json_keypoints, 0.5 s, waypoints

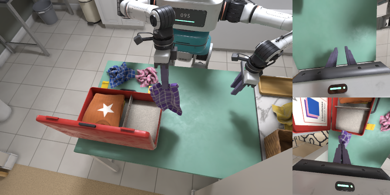R 584 6 326, 29 10 -95, -95 -9 -30, 3. L 416 304 152, 2 -13 -99, -99 -11 0, 30. Base. Camera 979 109 932, -46 -23 -86, -29 95 -9
{"right": {"points": [549.2, -5.9, 440.5, 595.0, 7.1, 329.8, 573.2, 5.0, 322.9]}, "left": {"points": [414.2, 319.1, 270.9, 391.6, 300.8, 151.8, 441.3, 306.3, 152.0]}, "base": [0.0, 0.0, 0.000]}

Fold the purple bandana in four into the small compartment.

{"right": {"points": [549.6, 48.3, 415.8, 594.0, 66.5, 305.4, 575.1, 64.8, 299.3]}, "left": {"points": [414.3, 319.3, 270.8, 391.7, 300.9, 151.8, 441.3, 306.4, 152.0]}, "base": [0.2, -0.1, 0.000]}
